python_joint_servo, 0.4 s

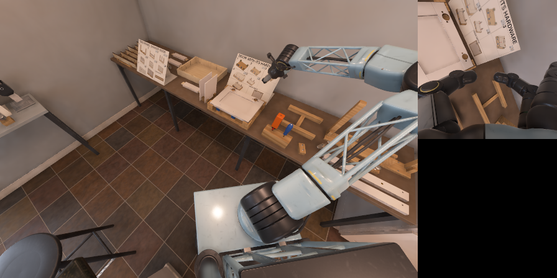R joints 71 54 73 103 82 -43 -70, 828 -337 356, 62 -26 -74, 23 -84 49, 33, tips 0 -33 157, 30 125 157, 0 23 160, -30 125 157. Torso joints 563. Base. Head -8 56. Camera 11 193 922, 56 -7 -83, -13 -99 0
arm.servo_j([1.243, 0.940, 1.270, 1.796, 1.437, -0.748, -1.222])
arm.gripper.move(0.033)
arm.move_thumb(0.000, -0.033, 0.157)
arm.move_index(0.030, 0.125, 0.157)
arm.move_middle(0.000, 0.023, 0.160)
arm.move_ring(-0.030, 0.125, 0.157)
torso.move(0.563)
base.move(0.000, 0.000, 0.000)
head.move(-0.133, 0.976)

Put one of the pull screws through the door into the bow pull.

arm.servo_j([1.422, 0.975, 1.315, 1.832, 1.635, -0.748, -1.460])
arm.gripper.move(0.023)
arm.move_thumb(0.000, -0.024, 0.158)
arm.move_middle(0.000, 0.022, 0.160)
